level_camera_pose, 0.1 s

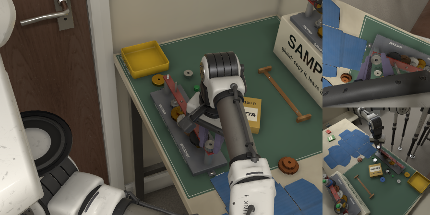R 119 825 651, 1 100 -1, -84 1 55, 24. Base. Camera 908, 1 74 68, 100 -1 0
R530706413501600499416501555024 B500500500

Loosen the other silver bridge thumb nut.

R530707413501600500401501513034
